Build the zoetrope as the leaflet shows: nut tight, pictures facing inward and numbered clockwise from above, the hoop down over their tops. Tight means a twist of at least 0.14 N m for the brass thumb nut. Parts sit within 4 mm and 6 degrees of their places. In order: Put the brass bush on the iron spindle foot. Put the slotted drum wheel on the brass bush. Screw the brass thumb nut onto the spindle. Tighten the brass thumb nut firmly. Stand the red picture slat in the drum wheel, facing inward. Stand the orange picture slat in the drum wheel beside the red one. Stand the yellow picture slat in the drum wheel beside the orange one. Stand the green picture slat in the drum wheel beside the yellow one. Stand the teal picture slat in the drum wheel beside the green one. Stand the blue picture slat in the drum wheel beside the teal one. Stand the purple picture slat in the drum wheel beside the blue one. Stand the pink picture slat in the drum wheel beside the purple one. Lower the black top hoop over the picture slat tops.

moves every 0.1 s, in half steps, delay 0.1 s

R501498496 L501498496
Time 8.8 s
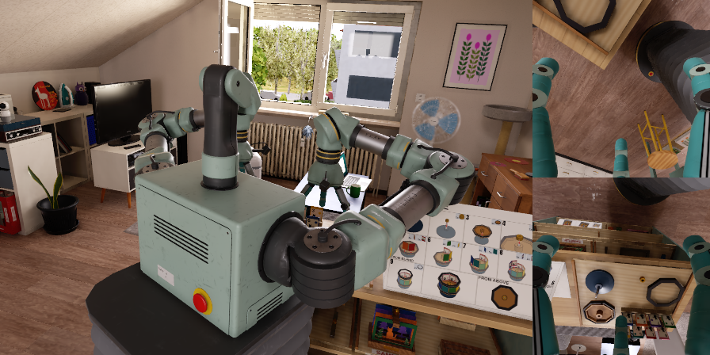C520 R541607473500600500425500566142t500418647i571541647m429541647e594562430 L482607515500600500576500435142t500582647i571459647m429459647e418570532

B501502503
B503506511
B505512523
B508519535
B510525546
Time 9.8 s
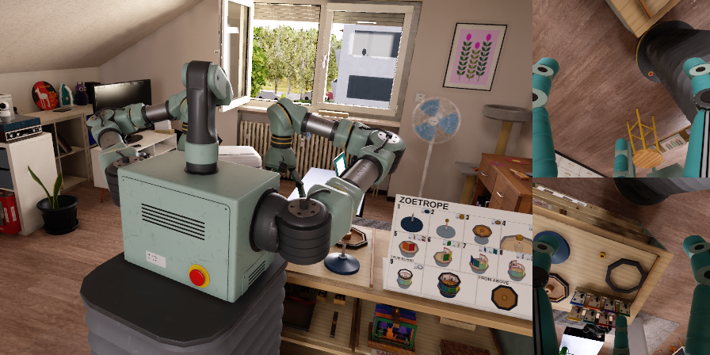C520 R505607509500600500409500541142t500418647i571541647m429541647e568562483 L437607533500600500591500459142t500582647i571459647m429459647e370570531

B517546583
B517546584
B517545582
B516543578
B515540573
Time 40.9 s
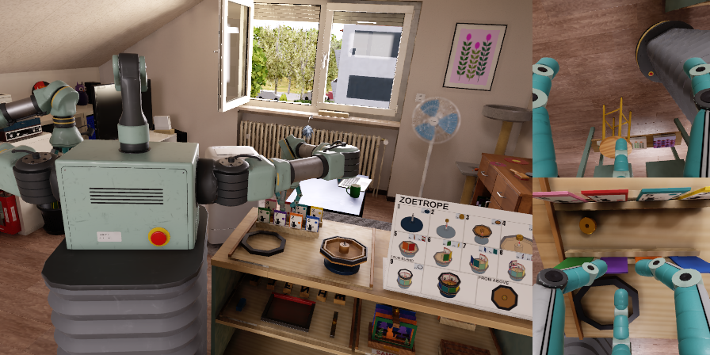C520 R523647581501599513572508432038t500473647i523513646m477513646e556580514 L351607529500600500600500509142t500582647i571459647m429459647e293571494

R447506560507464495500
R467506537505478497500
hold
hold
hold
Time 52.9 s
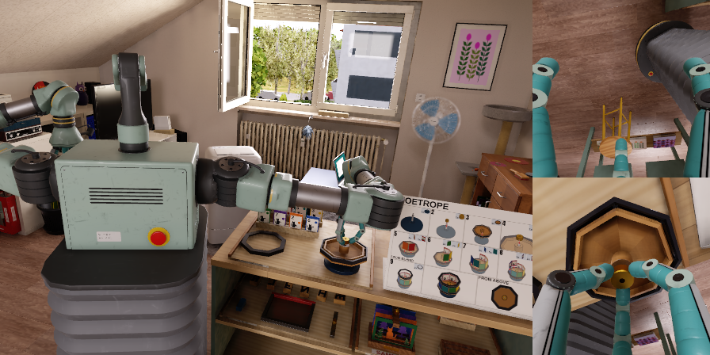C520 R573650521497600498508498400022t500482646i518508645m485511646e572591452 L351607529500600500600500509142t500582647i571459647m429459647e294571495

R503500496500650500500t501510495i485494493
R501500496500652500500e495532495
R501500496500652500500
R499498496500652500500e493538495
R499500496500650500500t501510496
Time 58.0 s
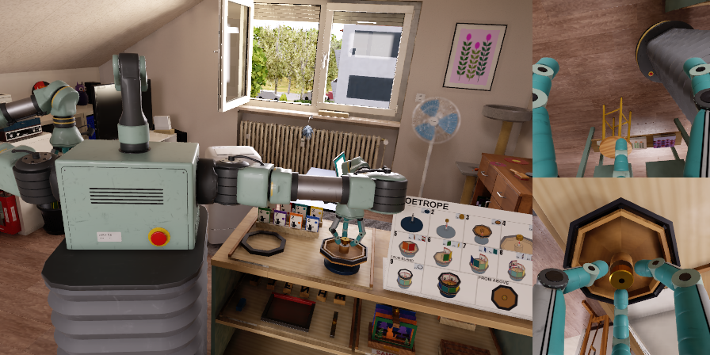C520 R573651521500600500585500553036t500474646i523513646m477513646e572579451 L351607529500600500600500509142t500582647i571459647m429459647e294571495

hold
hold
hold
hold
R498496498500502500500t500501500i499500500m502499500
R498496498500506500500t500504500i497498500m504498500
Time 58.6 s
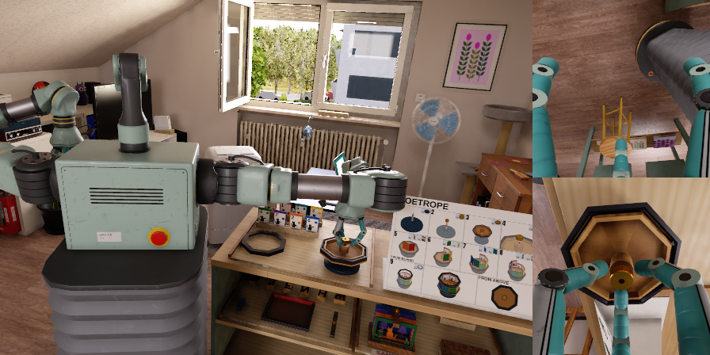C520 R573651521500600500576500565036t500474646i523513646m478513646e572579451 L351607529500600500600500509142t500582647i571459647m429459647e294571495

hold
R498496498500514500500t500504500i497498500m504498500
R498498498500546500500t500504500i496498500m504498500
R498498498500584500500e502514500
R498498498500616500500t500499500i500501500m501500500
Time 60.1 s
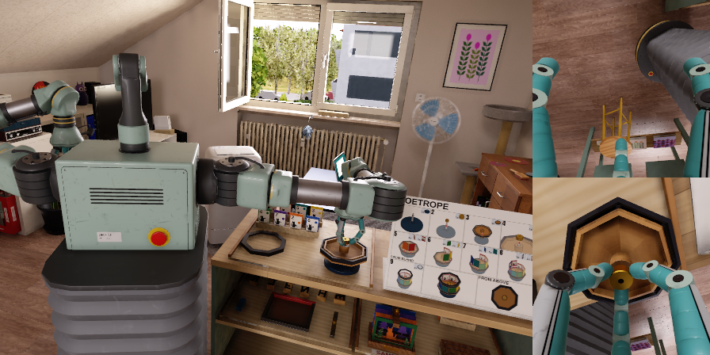C520 R573651521500600500504500400022t500480646i517509646m484509646e572585451 L351607529500600500600500509142t500582647i571459647m429459647e294571495

R500496498500650500500e499520504
R500496498500650500500
R500496498500650500500e498522500
R500496498500650498500
R498496498500650498500
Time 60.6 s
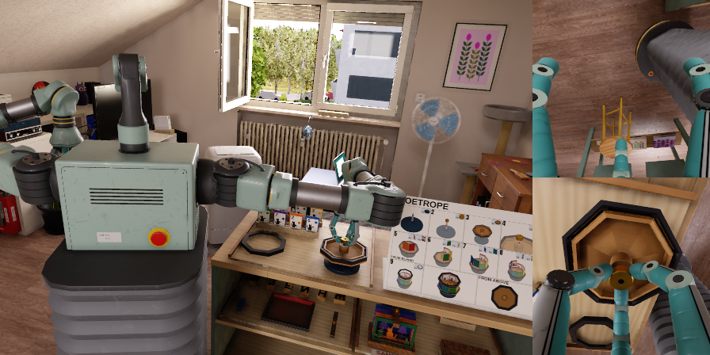C520 R573651521500600500424500435022t500481646i517510646m484510646e572589451 L351607529500600500600500509142t500582647i571459647m429459647e293571495

R498496498500650498500e499518504
R499496496500650500500
R499496496500650500500e498528502
R499496496500650500500
R498496498500650500500
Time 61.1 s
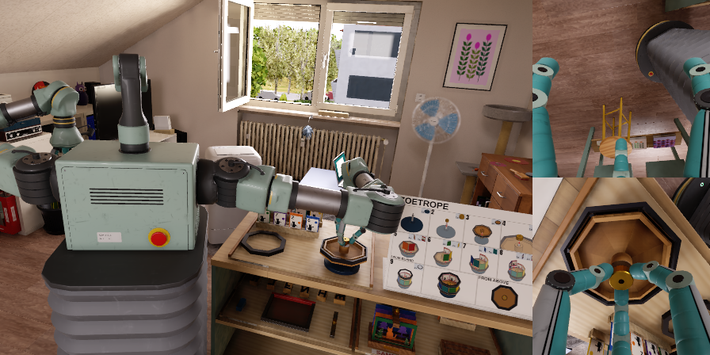C520 R573651521500600500407500538022t500481646i517510646m484510646e572593450 L351607529500600500600500509142t500582647i571459647m429459647e294571495

R499496496500650500500t500509496i490492495e497524506
R499496496500650500500
R499496496500650500500
R498496498500650500500e495532503
R498496498500642500500
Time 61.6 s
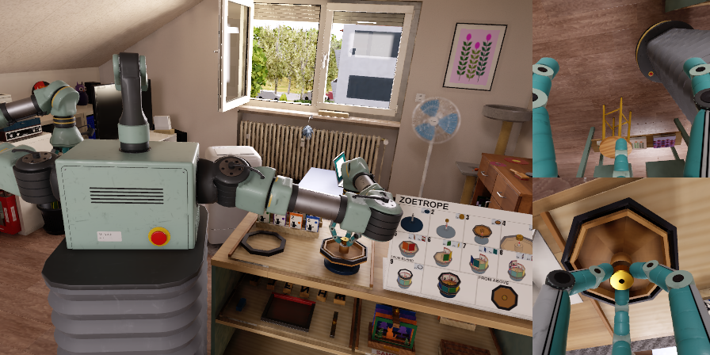C520 R573651521500600500482500598022t500481646i518510646m484510646e571597451 L351607529500600500600500509142t500582647i571459647m429459647e294571495

R496496497500606500500
Ri488493494
hold
hold
hold
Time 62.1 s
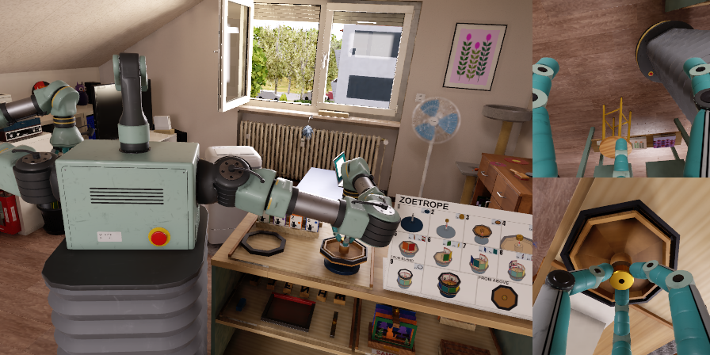C520 R573651521500600500518500598022t500481646i517510646m484510646e571600451 L351607529500600500600500509142t500582647i571459647m429459647e294571495

hold
R498496498500498500500t500507497i491495496m508494496
R498496498500488500500t500502499i497498499m503498499
R498496498500450500500t500499500i501500500m499500500
R498496498502408500500t500498500i502501500m498501500e504480501
R498496498502370500500t500497500i503501500m498502500
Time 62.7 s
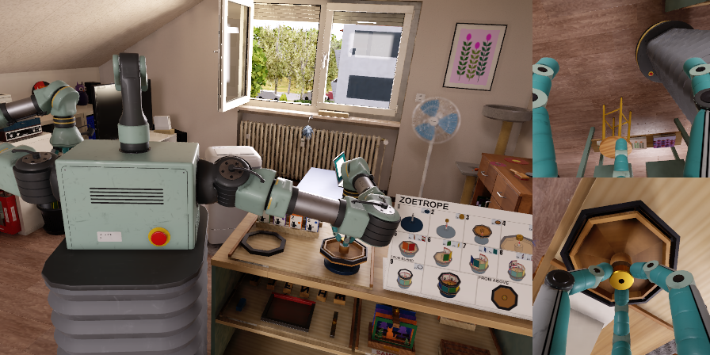C520 R573651521500600500506500600025t500480646i518511646m482510647e571599451 L351607529500600500600500509142t500582647i571459647m429459647e294571495

R498496498500352500500t500496500i504502500m497503500e505474497
R498496498500344498500
R498498498500340498500t500498500m497502500
R498498498500340500500t500498500m498501500e504474503
R498498498500338500500m498500500
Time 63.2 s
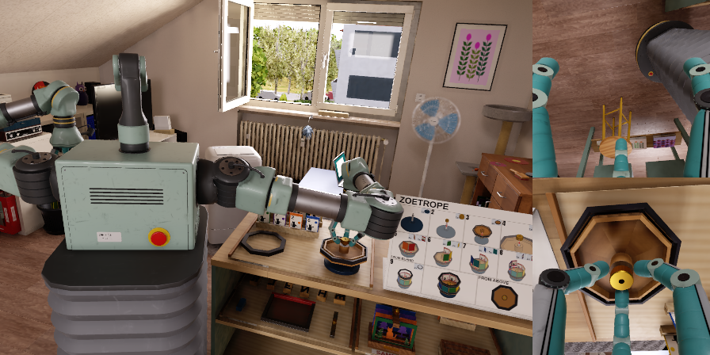C520 R573651521500600500420500560034t500475646i522513646m479513646e572593450 L351607529500600500600500509142t500582647i571459647m429459647e294571495

R498496498500340500500
R498496498500338500500e503476505
R498496498500340500500
R498496498500338500500e502482502
R498496498500340500500
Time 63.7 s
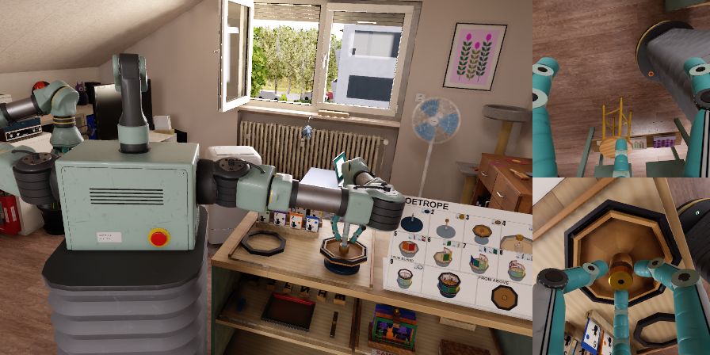C520 R573651521500600500409500458036t500474646i522513646m477513647e572589451 L351607529500600500600500509142t500582647i571459647m429459647e294571495

R498496498500338500500
R498498498500340500500e501482504
R498498498500340500500
R498496498500340500500
R498496498500338500500e501484506
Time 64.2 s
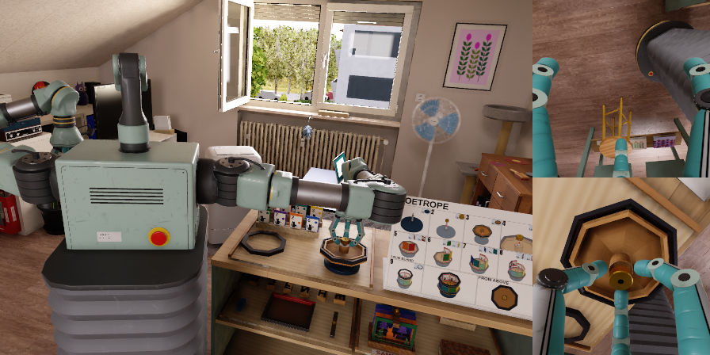C520 R573651521500600500494500400036t500474646i522513646m477513647e572585451 L351607529500600500600500509142t500582647i571459647m429459647e294571495

R498496498500338500500
R498498498500338500500e501488504
R498498498500338500500
R498498498500340500500e501490504
R498496498500340500500
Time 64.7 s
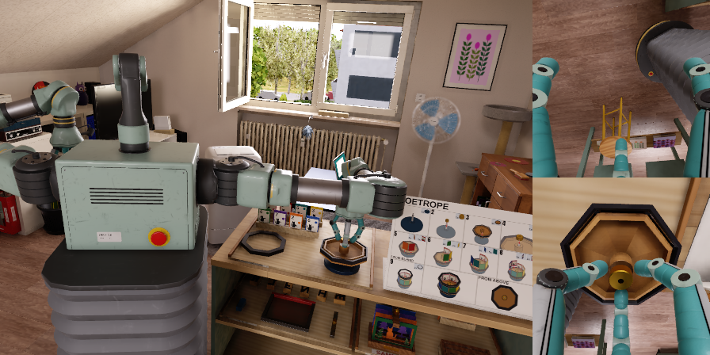C520 R573651521500600500585499447036t500474646i522513646m477513647e573582451 L351607529500600500600500509142t500582647i571459647m429459647e294571495

R498496498500340502500
R498496498500338500500e501490506
R498496498500346500500
R498498498500386500500
R498498498500434500500
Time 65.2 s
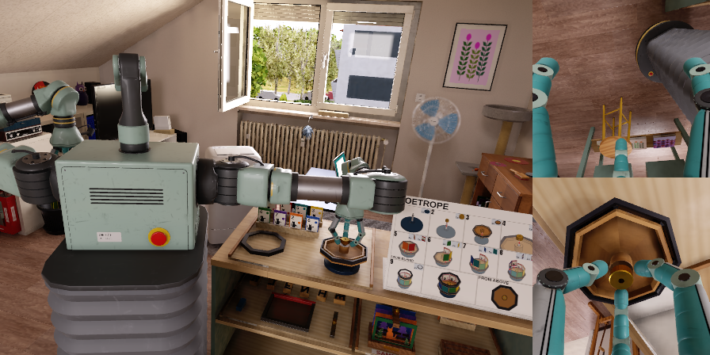C520 R573651521500600500588500548036t500474646i522513646m477513647e572580451 L351607529500600500600500509142t500582647i571459647m429459647e294571495

hold
hold
hold
hold
R498496498500502500500t500503500i497498500m503498500
R498496498500504500500t500504500i496498500m504498500
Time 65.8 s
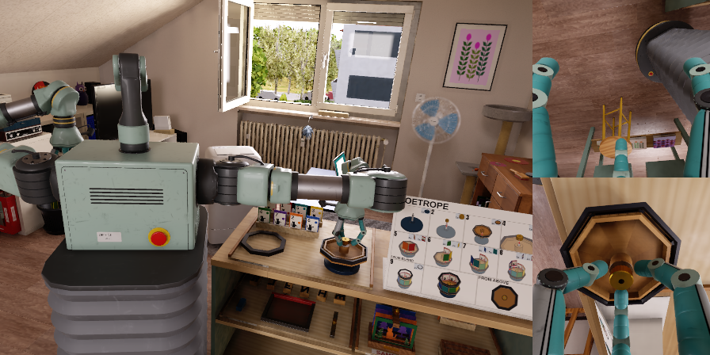C520 R573651521500600500577500564035t500475646i522512646m478513647e573579451 L351607529500600500600500509142t500582647i571459647m429459647e294571495

R498496498500506500500m504498500
R498496498500514500500t500504500i496498500m504498500
R498496498500546500500t500504500i496498500m504498500
R498498498500582500500i499500500m503498500
R498498498500616500500t500502499i495497498m505497498e502512500
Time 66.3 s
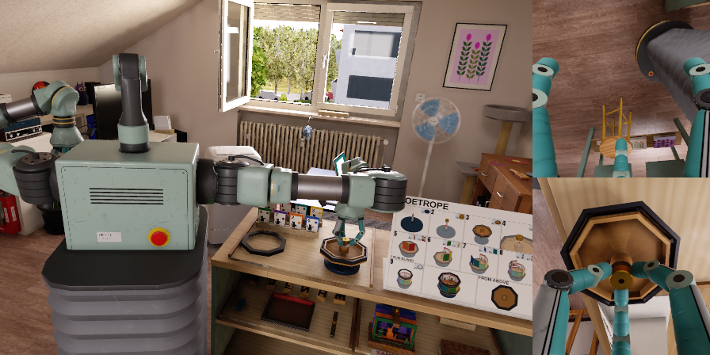C520 R573651521500600500584500554025t500480646i518510647m482511647e573579452 L351607529500600500600500509142t500582647i571459647m429459647e294571495

R498498498500636500500t500506497i490495495m509494495
R498498498500644500500
R498496498500648500500m508494495e502516498
R498496498500648498500t500507497i489495495m509493495
R498496498500650498500t500508496i488494494m511493494
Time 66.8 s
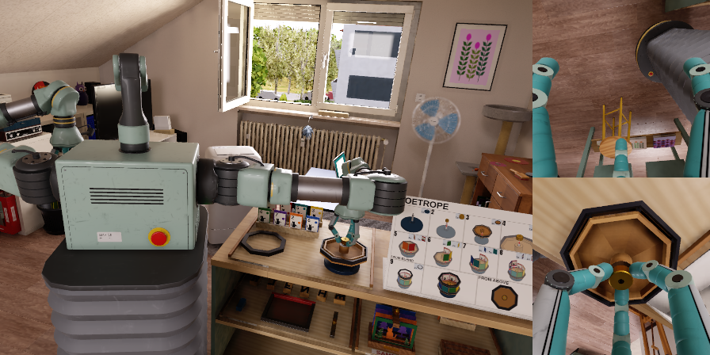C520 R573651521500600500591500458023t500480646i517509646m484510646e573582451 L351607529500600500600500509142t500582647i571459647m429459647e294571495

R498496498500650498500i487494494m511493494e500518500 Le502498502
R498496498500650500500
R498496498502650500500i488494494
R498496498500650500500e499514504
R498496498500650500500
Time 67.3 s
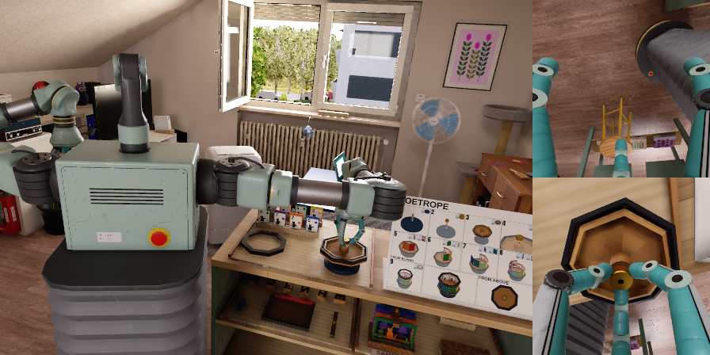C520 R573651521500600500524500403022t500480645i517509646m484509646e572585451 L351607529500600500600500509142t500582647i571459647m429459647e294571495

R498496498500650500500e499518504
R498496498500650498500
R498496498500650498500e499520504
R498496498500648500500
R500496498500648500500e498524500
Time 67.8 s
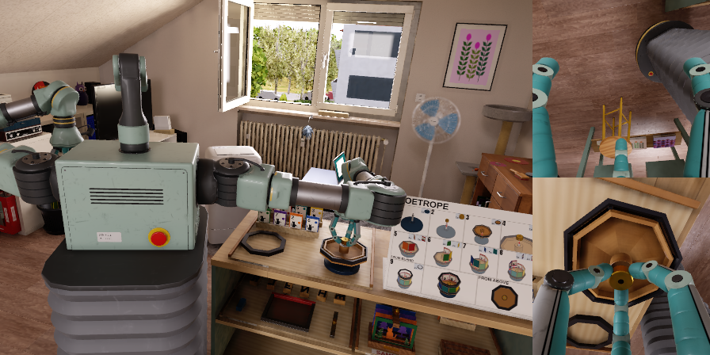C520 R573651521500600500431500428022t500480645i517509646m484510646e572588451 L351607529500600500600500509142t500582647i571459647m429459647e294571495

R500496498500650500500
R500496498500650500500
R498496498500650500500e498522502
R498496498500650500500
R498496498500650500500m511491494
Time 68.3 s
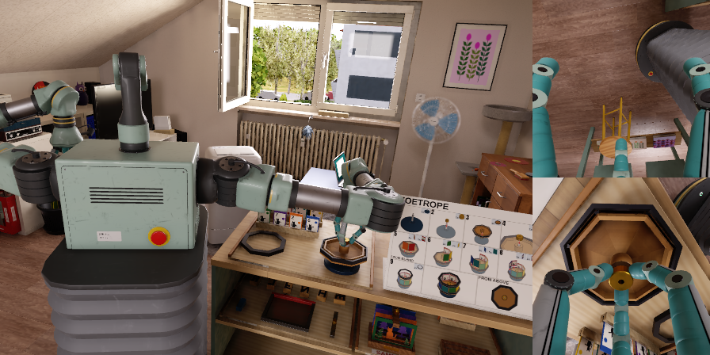C520 R573651521500600500404500528022t500481645i517509646m484510646e572593450 L351607529500600500600500509142t500582647i571459647m429459647e293571494

R498496498500650500500e497526504
R499496496500648500500
R499496496500648500500
R499496496500650500500e497526508
R498496498500642500500
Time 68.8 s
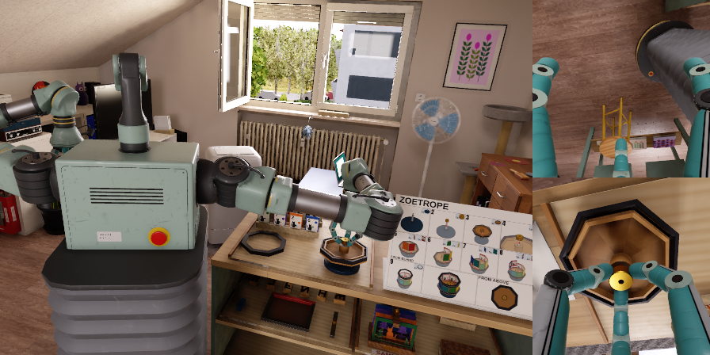C520 R573651521500600500472500596022t500481645i516509646m483509646e571597451 L351607529500600500600500509142t500582647i571459647m429459647e294571494

R498496498500606500500
R499496496500562500500
hold
hold
hold
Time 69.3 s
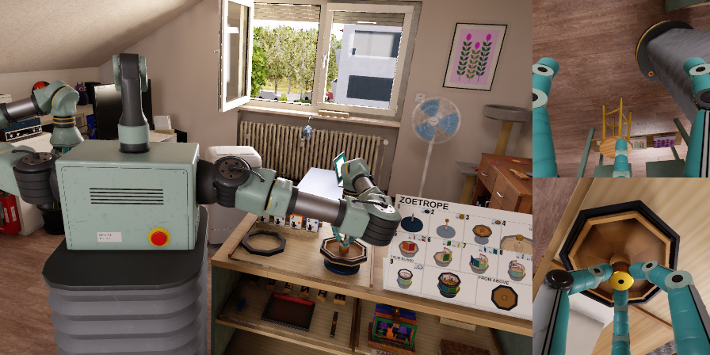C520 R573651521500600500518500598022t500481645i517509646m484509646e571600451 L351607529500600500600500509142t500582647i571459647m429459647e294571495

hold
R498496498500498500500t500506498i491495496m509494496
R498496498500488500500t500502500i497498499m503498499
R498496498500450500500t500499500i501500500m499500500e501494504
R499496496500406500500t500498500i502501500m498501500
R498496498500368500500t500497500i503501500m497502500
